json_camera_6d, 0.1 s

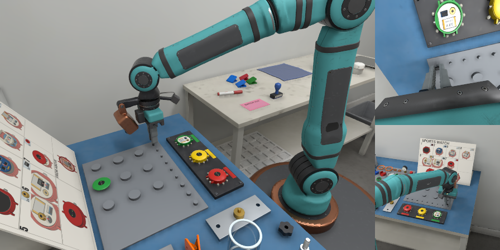R -115 44 815, 3 85 53, 48 45 -75, 11. Camera 1302, -3 -85 -53
{"arm": {"position": [-0.115, 0.044, 0.815], "rotation": [0.879, -0.273, 0.390, 0.475, 0.453, -0.754], "gripper": 0.011}}

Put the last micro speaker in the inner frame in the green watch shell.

{"arm": {"position": [-0.076, 0.022, 0.809], "rotation": [0.880, -0.271, 0.391, 0.475, 0.455, -0.753], "gripper": 0.008}}
